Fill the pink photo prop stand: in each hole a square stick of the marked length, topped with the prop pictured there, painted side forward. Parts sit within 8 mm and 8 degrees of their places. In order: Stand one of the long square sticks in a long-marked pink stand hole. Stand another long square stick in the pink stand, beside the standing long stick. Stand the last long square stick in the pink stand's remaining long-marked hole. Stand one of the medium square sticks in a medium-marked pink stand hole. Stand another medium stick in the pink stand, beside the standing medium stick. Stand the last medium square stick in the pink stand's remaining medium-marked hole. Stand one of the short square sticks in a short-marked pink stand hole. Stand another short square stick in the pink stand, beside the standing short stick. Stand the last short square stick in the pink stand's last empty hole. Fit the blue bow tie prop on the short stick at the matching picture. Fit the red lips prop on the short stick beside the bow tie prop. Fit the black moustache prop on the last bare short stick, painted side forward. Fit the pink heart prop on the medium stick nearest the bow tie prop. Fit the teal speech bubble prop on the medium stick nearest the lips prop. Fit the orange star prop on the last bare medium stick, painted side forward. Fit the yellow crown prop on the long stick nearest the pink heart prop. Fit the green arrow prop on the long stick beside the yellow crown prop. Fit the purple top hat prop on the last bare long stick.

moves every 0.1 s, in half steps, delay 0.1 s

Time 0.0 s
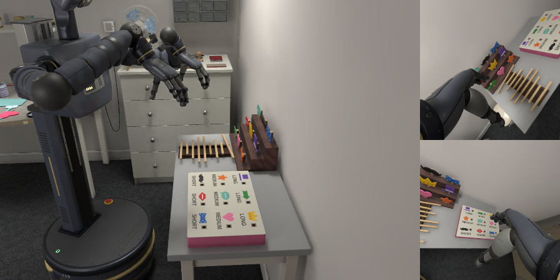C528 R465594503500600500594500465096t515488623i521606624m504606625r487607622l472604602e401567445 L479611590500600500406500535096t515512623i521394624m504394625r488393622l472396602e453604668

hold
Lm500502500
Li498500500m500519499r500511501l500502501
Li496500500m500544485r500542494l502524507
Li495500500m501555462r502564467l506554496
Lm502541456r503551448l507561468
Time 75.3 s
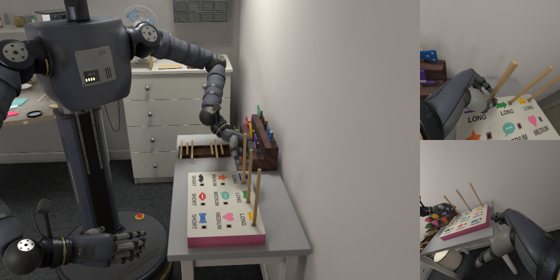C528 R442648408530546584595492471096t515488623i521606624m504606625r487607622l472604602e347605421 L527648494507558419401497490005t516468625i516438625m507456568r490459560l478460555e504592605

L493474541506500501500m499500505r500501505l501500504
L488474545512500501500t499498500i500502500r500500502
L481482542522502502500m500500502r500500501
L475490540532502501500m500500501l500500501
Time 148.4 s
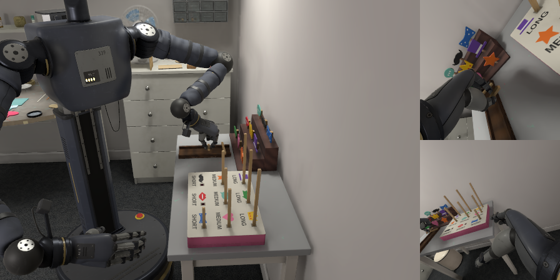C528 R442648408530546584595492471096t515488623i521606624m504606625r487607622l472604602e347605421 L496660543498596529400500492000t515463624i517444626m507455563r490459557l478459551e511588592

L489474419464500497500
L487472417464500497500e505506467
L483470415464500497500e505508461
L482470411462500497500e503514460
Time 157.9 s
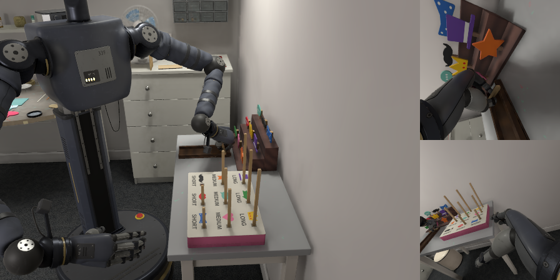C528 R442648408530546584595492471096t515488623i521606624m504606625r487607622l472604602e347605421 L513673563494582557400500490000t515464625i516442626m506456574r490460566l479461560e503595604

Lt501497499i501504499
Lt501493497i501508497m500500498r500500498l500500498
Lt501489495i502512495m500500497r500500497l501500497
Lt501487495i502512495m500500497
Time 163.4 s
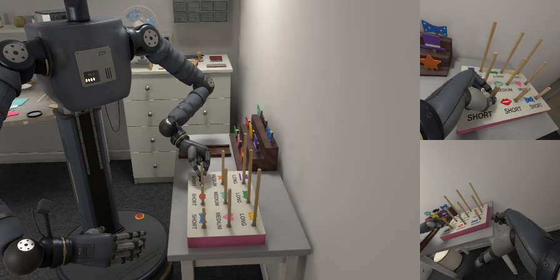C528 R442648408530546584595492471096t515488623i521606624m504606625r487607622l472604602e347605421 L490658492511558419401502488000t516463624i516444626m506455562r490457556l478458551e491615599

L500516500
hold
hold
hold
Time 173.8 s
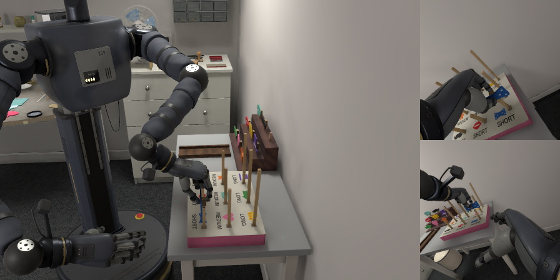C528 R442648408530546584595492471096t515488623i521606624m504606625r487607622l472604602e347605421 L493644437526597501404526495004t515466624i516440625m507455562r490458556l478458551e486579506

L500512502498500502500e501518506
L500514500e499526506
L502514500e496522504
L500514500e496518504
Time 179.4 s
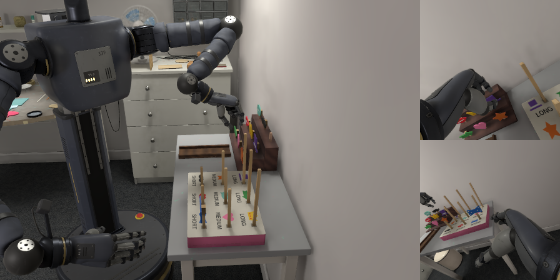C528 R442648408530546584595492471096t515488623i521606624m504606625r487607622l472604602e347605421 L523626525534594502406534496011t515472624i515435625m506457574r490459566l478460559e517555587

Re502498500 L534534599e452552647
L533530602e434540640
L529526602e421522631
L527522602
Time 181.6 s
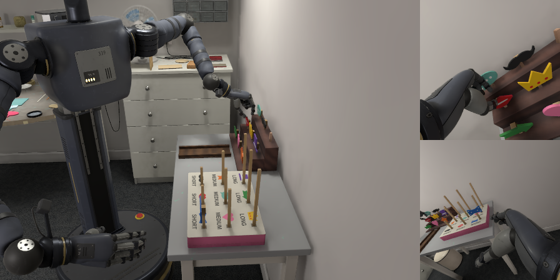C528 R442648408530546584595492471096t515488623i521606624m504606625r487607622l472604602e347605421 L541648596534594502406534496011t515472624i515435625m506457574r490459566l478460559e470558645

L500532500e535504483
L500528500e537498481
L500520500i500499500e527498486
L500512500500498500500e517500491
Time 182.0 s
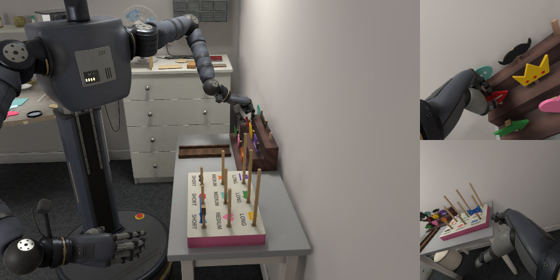C528 R442648408530546584595492471096t515488623i521606624m504606625r487607622l472604602e347604421 L541653596534594502406534496010t515472624i515437625m506457574r490459566l478460559e475558642

Li500497500e504504498
L502502500500500500500
Lt500496500i500502501
Lt500495500
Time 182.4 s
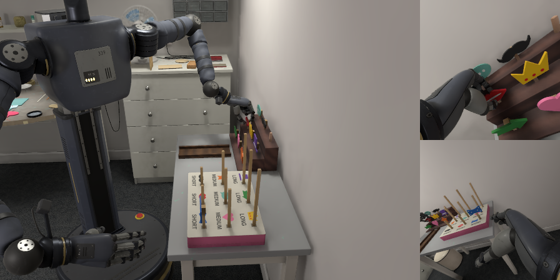C528 R442648408530546584595492471096t515488623i521606624m504606625r487607622l472604602e347605421 L541655596534594502406535495010t515472624i516437625m506457574r490459566l478460559e477558642

Lt500495500i500503501
Lt500501500i500506500
Lt501496499i501505498
Lt501490497i502510496m500500498r500500498l501500498
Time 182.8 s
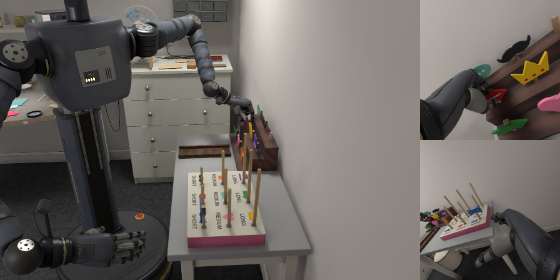C528 R442648408530546584595492471096t515488623i521606624m504606625r487607622l472604602e347605421 L541655596534594502406534495006t515469625i515439626m506457574r490459566l478460559e477558641

Lt502483495i503514494m500500497r500500497
Li502515495m500500497l501500497
Lm500500497r500500497
Lm500500497r500500497l500500498
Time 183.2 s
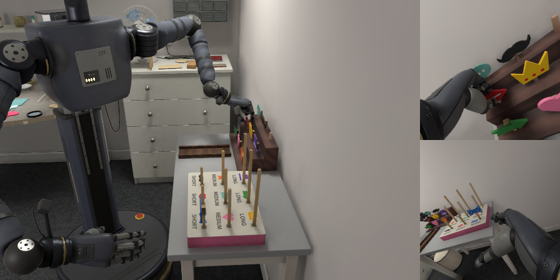C528 R442648408530546584595492471096t515488623i521606624m504606625r487607622l472604602e347605421 L541655596534594502406534495004t515467624i516440625m506457571r490460563l479460556e477558641

Lm500500497l500500498
Lm500500497r500500497l500500498
hold
L500498500m500500497r500499497l500499498
L500488500
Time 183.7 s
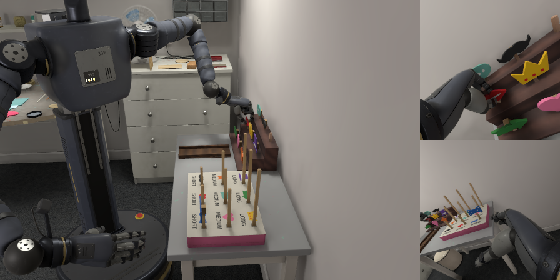C528 R442648408530546584595492471096t515488623i521606624m504606625r487607622l472604602e347605421 L541655596534594502406534495004t515467624i516440625m506456567r490460559l479460554e477558641

L500476500m500500497l500499498
L498458502m500499498r499499499
L500448498
L501446486
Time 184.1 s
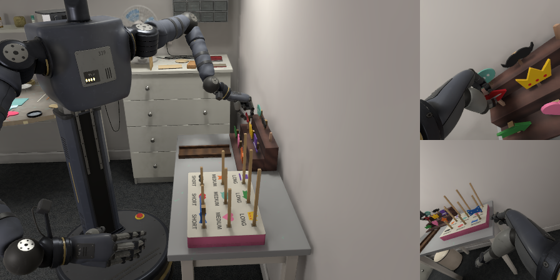C528 R442648408530546584595492471096t515488623i521606624m504606625r487607622l472604602e347605421 L541647596534594502406534495004t515468624i516441625m507456564r490458557l478459551e471555644

L501448468m500499499r500499499l500499499
L505448441
L505450419500500502500
L506450407
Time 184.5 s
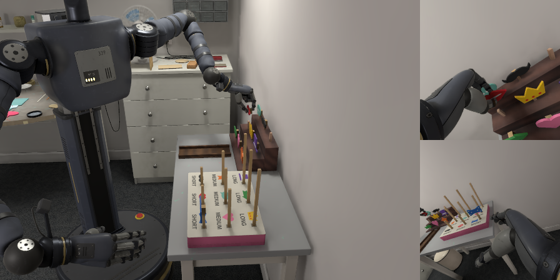C528 R442648409530546584595492471096t515488623i521606624m504606625r487607622l472604602e347605421 L541637586534594502406534495005t515467624i516441625m507455563r490458556l478458551e471554644

L504450403
L500452404500500502500
L496454402
L488458401
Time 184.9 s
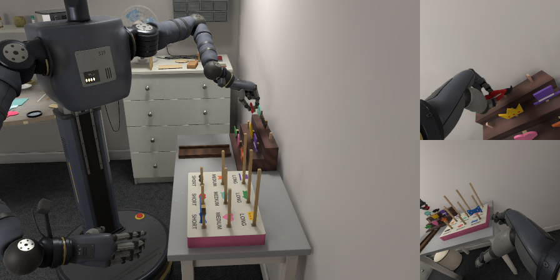C528 R442648408530546584595492471096t515488623i521606624m504606625r487607622l472604602e347605421 L541625563532595502406532495005t515467624i516441625m507454563r490458556l478458551e487559635

L479462399498500502500
L471468400
L464474401500500502500
L456480403
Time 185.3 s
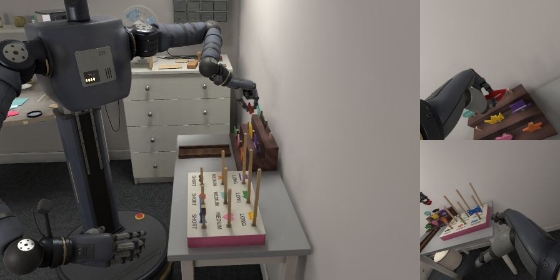C528 R442648408530546584595492471096t515488623i521606624m504606625r487607622l472604602e347605421 L536618543531595501405531495005t515467624i516441625m507454563r490458556l478458551e499562623

L450484404500500502500e565512388
L446488406e556510377
L446492406500500502500e545510372
L446500406e533514369
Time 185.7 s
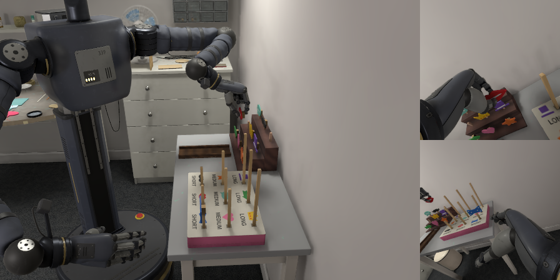C528 R442648409529546584595492471096t515488623i521606624m504606625r487607622l472604602e347604421 L525615522530595501405530495005t515467624i516441625m507454563r490458556l478458551e513566599

L446506404498500502500e523492364
L446516406e512472362
L446522410500500502500e499470364
L446532412e487486373
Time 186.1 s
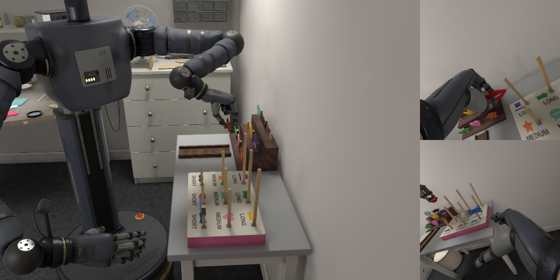C528 R442648408530546584595492471096t515488623i521606624m504606625r487607622l472604602e347605421 L513617501529596501404529494005t515467624i516441625m507454563r490457556l478458551e519564569

L448538412e478486377
L451546414500502504500e468482382
L451550416e456480387
L453552418498500502500e449482392
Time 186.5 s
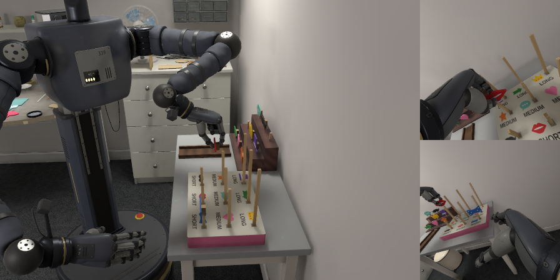C528 R442648408530546584595492471096t515488623i521606624m504606625r487607622l472604602e347605421 L502627482527596502404527495005t515467624i516441625m507454563r490457556l478458551e514561541

L455552421e448506406
L460550433e456530433
L470552450e466540455
L484542473e480538478
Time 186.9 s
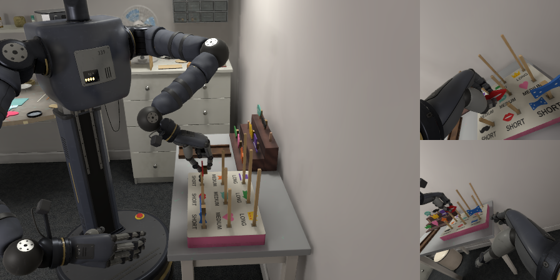C528 R442648408530546584595492471096t515488623i521606624m504606625r487607622l472604602e347604421 L493638466527596501404527495005t515467624i516441625m507454563r490458556l478458551e503562520

L493530491e491530493
L500514498e500514502
hold
hold
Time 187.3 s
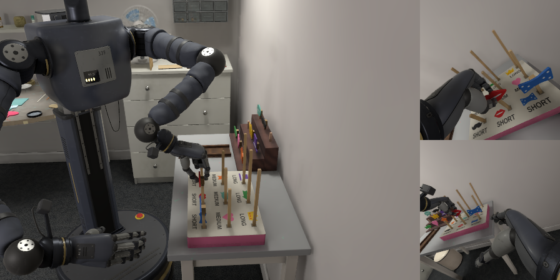C528 R442648408530546584595492471096t515488623i521606624m504606625r487607622l472604602e347605421 L491644464527596501404527495005t515467624i516441625m507454563r490457556l478458551e499568517

hold
L500500500500500502500
hold
hold
L500502502498500502500
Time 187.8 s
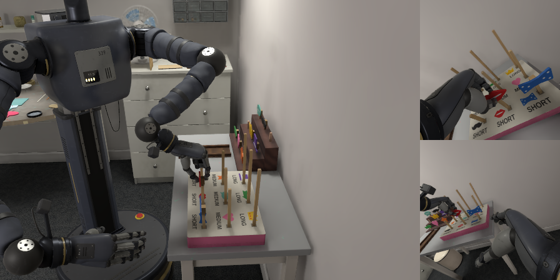C528 R442648408530546584595492471096t515488623i521606624m504606625r487607622l472604602e347605421 L491644464526597501404526495005t515467624i516441625m507454563r490457556l478458551e500568517

L500508502498500504500
L500512502
L502516502500500502500
L500516500500500502500
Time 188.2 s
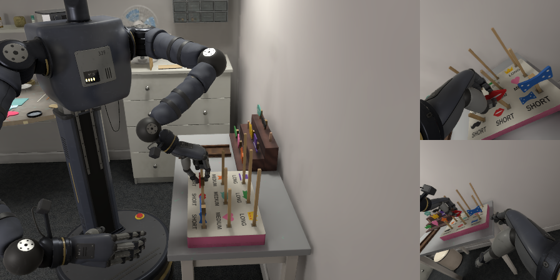C528 R442648408530546584595492471096t515488623i521606624m504606625r487607622l472604602e347605421 L491645464524597500403524495005t515467624i516441625m507454563r490457556l478458551e500569518

L500514500
hold
hold
hold
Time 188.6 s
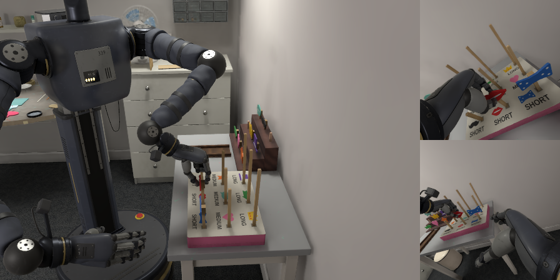C528 R442648408530546584595492471096t515488623i521606624m504606625r487607622l472604602e347605421 L492648464523597500403523494004t515467624i516441625m507454563r490457556l478458551e500571518

hold
hold
L502510502500500504500
L504514502501500508500
L506518501499500510500
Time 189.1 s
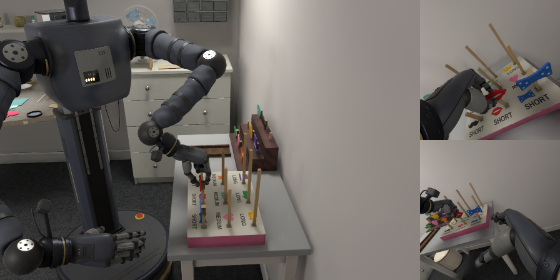C528 R442648408530546584595492471096t515488623i521606624m504606625r487607622l472604602e347605421 L492648464522598500403522495004t515467624i516441625m507454563r490457556l478458551e500571519

L504518502499498510500
L500518502
L500518502
hold
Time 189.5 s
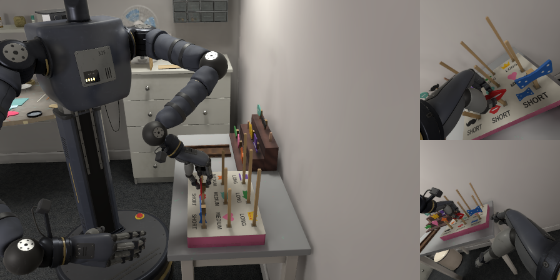C528 R442648409530546584595492471096t515488623i521606624m504606625r487607622l472604602e347605421 L492651464517599500402517494004t515467624i516441625m507454563r490458556l478458551e501573520

L498512502
L500512502
hold
hold
L500506502
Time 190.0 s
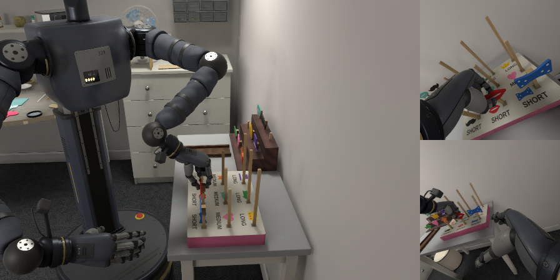C528 R442648409530546584595492471096t515488623i521606624m504606625r487607622l472604602e347605421 L492651464517599499402517494004t515466624i516441625m507454563r490457556l478458551e501573520

L500502502502500502500t502489497i502511497
L502502500t501496499i501504499
Lt500501500i500499500
Lt500502500i500498500
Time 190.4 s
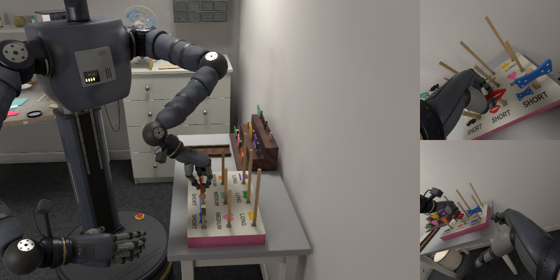C528 R442648408530546584595492471096t515488623i521606624m504606625r487607622l472604602e347605421 L492651464516599500402516494005t515467624i516440626m507454563r490457556l478458551e502573521

Lt500503500i499497500
Lt500503500i499497500
hold
Li500498500m500500503r500502503l500501501
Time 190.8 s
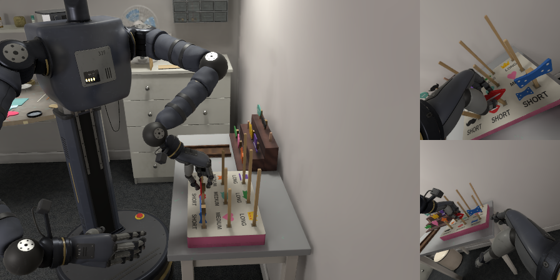C528 R442648408530546584595492471096t515488623i521606624m504606625r487607622l472604602e347605421 L492651464516599500401516494010t515471624i515436626m507455563r490457556l478458551e501573521

Lm500502507r500502506l501502505
Lt500501500m500503506r500502506l500502504
L500498500m500501506r500500503l501501506
L498490500500502496500m500499504r500500502
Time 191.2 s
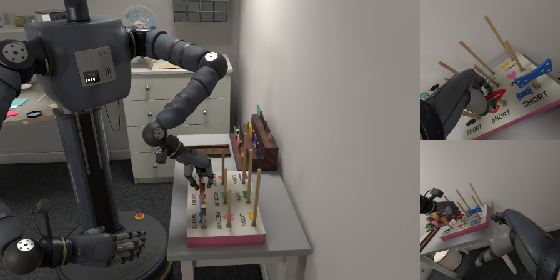C528 R442648408530546584595492471096t515488623i521606624m504606625r487607622l472604602e347605421 L492651464516599500401516494010t515471624i515435626m507457569r490460562l478460555e501573521

L498480500501502490500m499499504r500500502l501501504
L498468500501500484500r500500502l500500502e488480481
L496458500500500480500r500500502
L496452504502500482500m500500501r500500502l500500501
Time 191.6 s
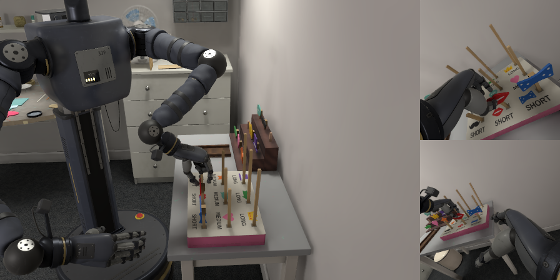C528 R442648408530546584595492471096t515488623i521606624m504606625r487607622l472604602e347605421 L492644464527596500404527495011t515472624i515435626m506456573r490460564l479461559e500569518

L501452514503500486500
L509458535501500490500
L517466563e531468538
L525466584
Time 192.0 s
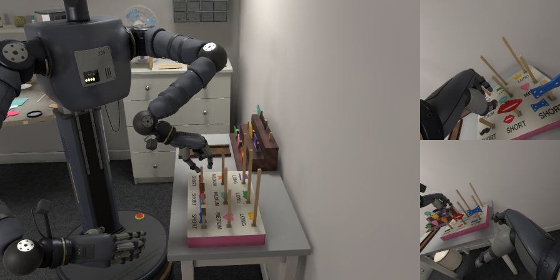C528 R442648408530546584595492471096t515488623i521606624m504606625r487607622l472604602e347605421 L494635472534594501406534495011t515472624i515435626m506456574r490460566l479461560e503563521

L528464596
L532466598
L538470599e540464589
L546478598
